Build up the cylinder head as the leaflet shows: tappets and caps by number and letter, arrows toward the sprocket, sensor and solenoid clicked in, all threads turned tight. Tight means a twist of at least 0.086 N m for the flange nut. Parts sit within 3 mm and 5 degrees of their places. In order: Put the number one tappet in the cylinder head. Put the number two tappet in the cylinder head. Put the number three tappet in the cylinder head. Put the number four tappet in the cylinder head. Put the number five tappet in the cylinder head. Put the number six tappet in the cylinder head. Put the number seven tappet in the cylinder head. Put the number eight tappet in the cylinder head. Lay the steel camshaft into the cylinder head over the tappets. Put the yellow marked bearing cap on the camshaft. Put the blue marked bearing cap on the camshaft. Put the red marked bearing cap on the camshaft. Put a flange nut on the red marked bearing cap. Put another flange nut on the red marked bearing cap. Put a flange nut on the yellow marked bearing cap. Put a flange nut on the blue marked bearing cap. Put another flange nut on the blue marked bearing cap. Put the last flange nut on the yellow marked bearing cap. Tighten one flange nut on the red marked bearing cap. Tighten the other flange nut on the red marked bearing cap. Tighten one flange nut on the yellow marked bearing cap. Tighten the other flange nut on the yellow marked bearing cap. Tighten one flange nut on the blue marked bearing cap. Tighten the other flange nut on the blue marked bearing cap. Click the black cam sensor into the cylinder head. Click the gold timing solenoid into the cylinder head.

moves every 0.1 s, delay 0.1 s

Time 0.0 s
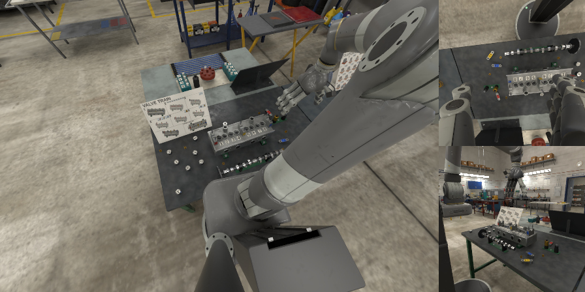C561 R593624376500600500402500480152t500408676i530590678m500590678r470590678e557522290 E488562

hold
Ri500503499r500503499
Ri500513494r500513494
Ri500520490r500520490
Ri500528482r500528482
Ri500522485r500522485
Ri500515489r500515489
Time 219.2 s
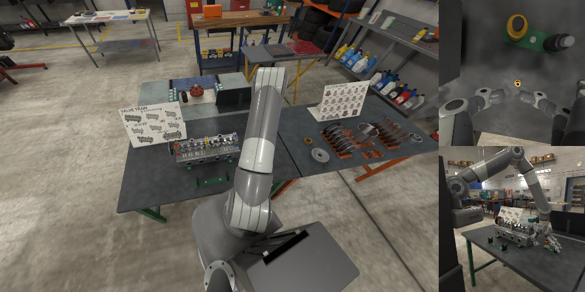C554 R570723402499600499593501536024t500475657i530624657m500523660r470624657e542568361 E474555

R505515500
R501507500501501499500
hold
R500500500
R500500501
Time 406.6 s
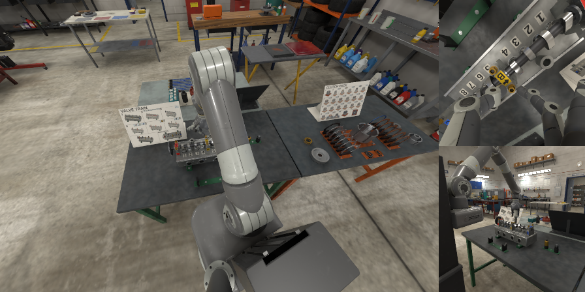C554 R479687408500600500412500547019t500478676i530625657m500520678r470625657e497546341 E474555

R500500500500444500500
R500500500500444500500t500506500m500495500e516501506
R500500499500444500500
R500500499500443500500m500494500
R501501500500443500500t500501500m500494500
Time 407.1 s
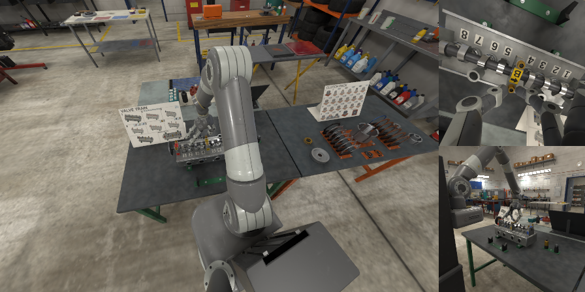C554 R479687407500600501418500442012t500481676i530625657m500516678r470625657e507546344 E474555

R500501500500454500500t500502499m500498499
R499501500500476500500t500505498i500498501m500494497r500498502
R500501500500503500500t500508497i500495505m500490495r500494505
R500500500499532500500t500509496i500492506m500489495r500493506
R499500500499551500500t500508497i500492506r500492506
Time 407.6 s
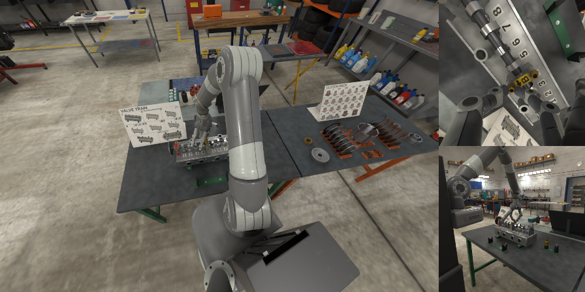C554 R479687407500600500449500414008t500483676i530622660m500514678r470621660e514547347 E474555

R499500500500557500500t500508497i500492506m500489496r500492506
R500500500500558500500i500492506r500492506
R500500500500558500500i500492505r500492505
R500500500500558500500i500492505r500492505e476499492
R500500500500557500500i500492505r500492505
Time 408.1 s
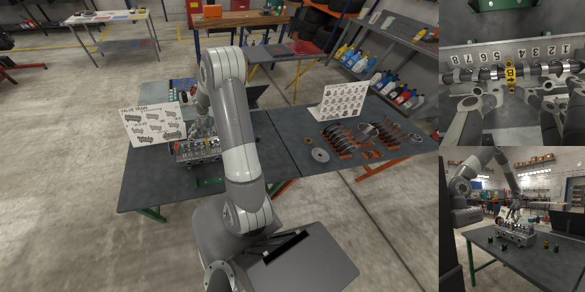C554 R479687407500600500400500507008t500483676i530609669m500514678r470609669e504547344 E474555

R500500500500557500500i500492505r500492505
R500500500500558500500i500492505r500492505
R500500500500558500500i500493503r500494503
R500500500500557500500
R501500500500557500500
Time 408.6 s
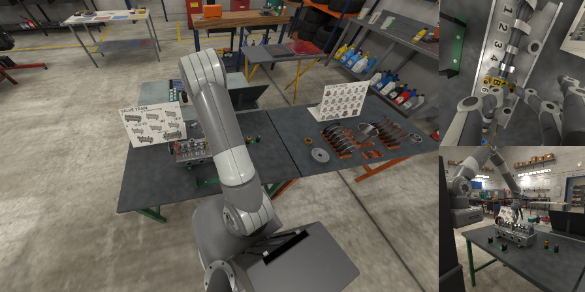C554 R479687408500600500463500593008t500483676i530598675m500514678r470599675e492547340 E474555

R501500500500557500500i500498501r500498501
R501500500500558500500
R501500500500558500500
R501500500500557500500
R501500499500558500500e473511490
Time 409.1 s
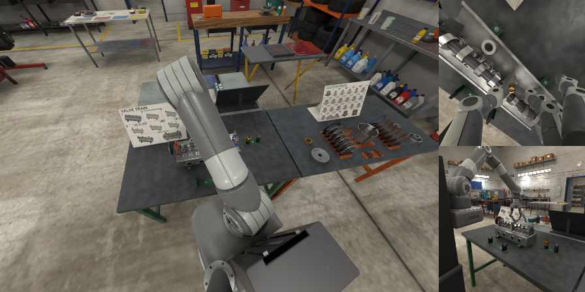C554 R479687408500600500567500574008t500483676i530595676m500514678r470596676e480551336 E474555

R501500499500558500500
R500500499500557500500
R500500499500557500500
R500500499500558499500
R500500499500550499500
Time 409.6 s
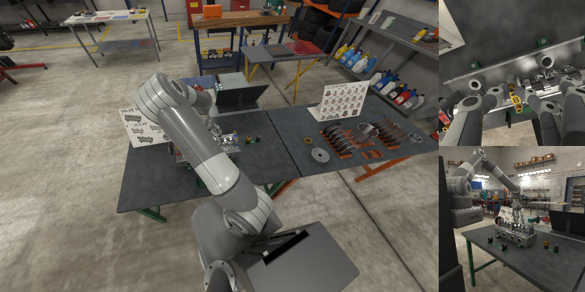C554 R479687407499600500596501471008t500483676i530595676m500514678r470596676e466558330 E474555

R500500499500529500500
R501500500500511500500t500505498m500493497
Rt500501500m500499500
R500500499500500500500t500499500m500501500
Rt500498500m500503500
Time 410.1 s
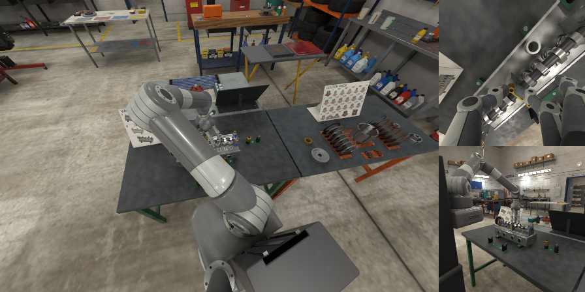C554 R479687407500600500578500437009t500482676i530595676m500515678r470596676e459563328 E474555

Rt500496500m500503500
Rm500504500
Rt500497500
Ri500510495r500509495
Ri500519490r500517490
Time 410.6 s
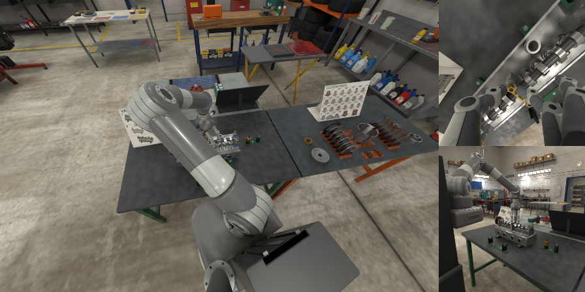C554 R479687407500600500578500437018t500478676i530595676m500519678r470596676e459562328 E474555

Ri500523486m500501500r500520487
Rr500516489
Ri500510491r500513490
Ri500509492r500509493
Ri500509492
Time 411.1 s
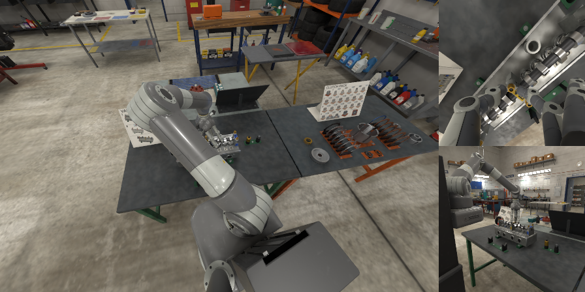C554 R479687407500600500578500437019t500478676i530617664m500520678r470620660e459562328 E474555

Ri500509492
R500499500500492500500i500505496r500501499
R501499500500471500500i500504496
R501499501500455500500i500501499
R501501501500452500500
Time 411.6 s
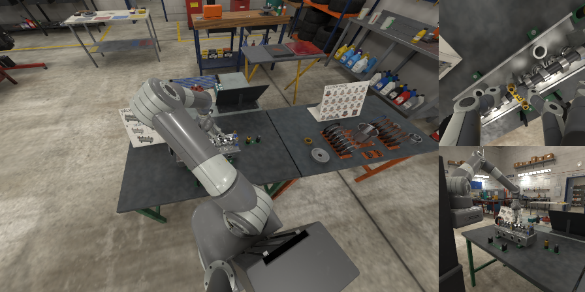C554 R480687407500600500593500463019t500478676i530624657m500520678r470624657e462560329 E474555

R500502501500453500500
R499503500500453500500
R499503500500460500500
R500501500500477500500
R500500500500492500500t500506500m500495500
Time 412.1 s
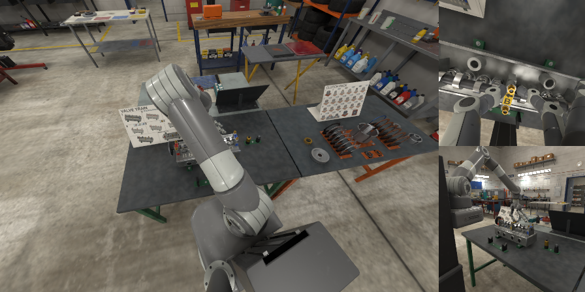C554 R479689408500600500590500543019t500478676i530625657m500520678r470624657e473554334 E474555

hold
Rm500495500
Rm500494500
Rt500503499m500496499
Rt500512495i500497503m500484493r500496504
Rt500520491i500493506m500473486r500493506
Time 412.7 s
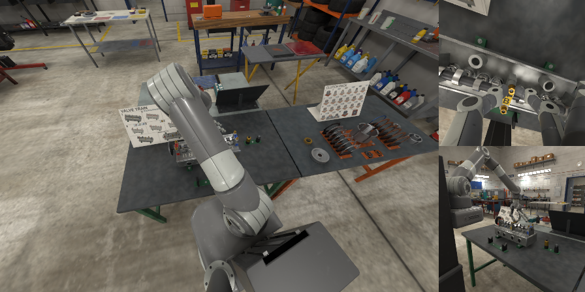C554 R479688408500600500589500546010t500482676i530625657m500515679r470624657e474554334 E474555

Rt500524489i500493506m500467482r500493506
R500500500500505500500t500523489i500492506r500492506
R501500500500517500500i500492506r500492506
R501500500500526500500i500492506r500492506
R500500500500530500500i500492505r500492505
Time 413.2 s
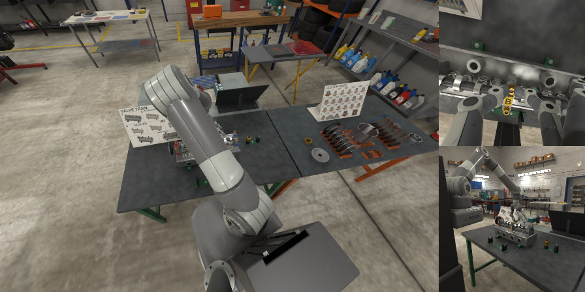C554 R479689408500600500595500530007t500484676i530614666m500513677r470613666e472554333 E474555

R501500499500531501500i500492505r500492505
R501500499500530501500i500493504r500493504e485509494
R500500500500526500500i500493504r500492504
R500500500500516500500
R501500499500507500500i500495503r500494503
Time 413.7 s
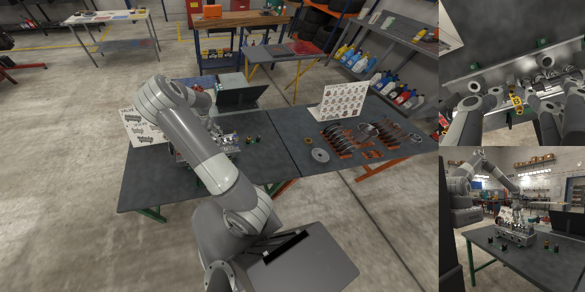C554 R480688408500600501598500478007t500483676i530603673m500514678r470602673e465559330 E474555

Ri500496502r500494503
hold
hold
Rt500514494m500480491r500499500
Rt500503499i500501500m500496499r500502499
Rt500499500m500501500
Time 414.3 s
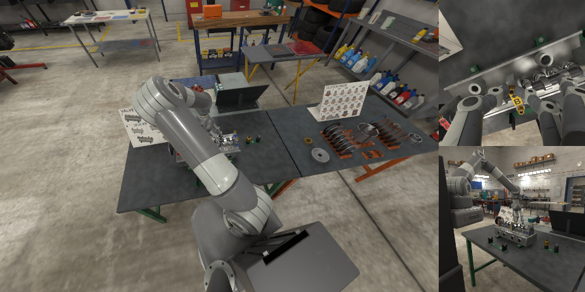C554 R479688408500600501597500475008t500483676i530598675m500514678r470595676e464559330 E474555

Rt500498500m500503500
Rt500497500m500504500
Rt500496500i500505497m500505500r500505497
Rt500496499i500512492r500516491
Ri500518488m500503500r500519489
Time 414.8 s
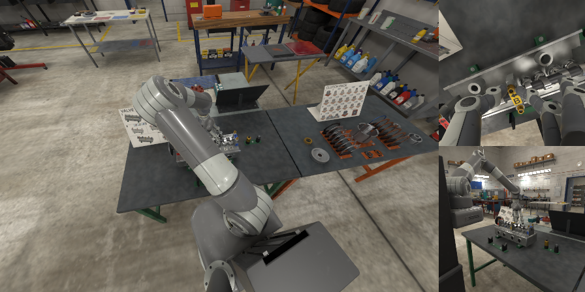C554 R480688408500600501597500474018t500478676i530601674m500519678r470599674e464559330 E474555

Rt500499500i500519487r500519488
Ri500514489r500513490
Ri500508493r500508493
Ri500504496
Ri500503498r500505496
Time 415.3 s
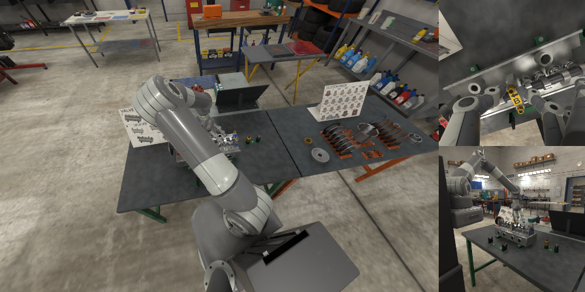C554 R480688407500600501597500475021t500476676i530622659m500521678r470620661e464559330 E474555

hold
hold
R500493500500499500500
R501486500500496500500t500501500
R505486500500489500500
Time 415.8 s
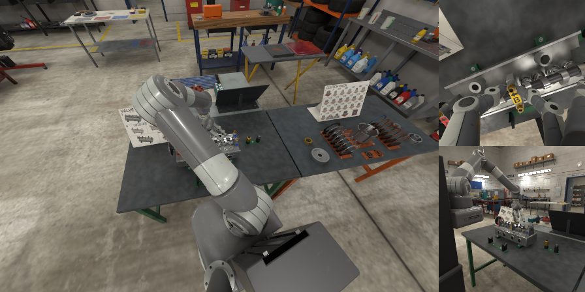C554 R480686408500600501597500476021t500476676i530625657m500521678r470625657e464559330 E474555

R508490501499481500500
R513494503499470500500
R517496504500460500500
R520496504500453500500
R521496504500450500500
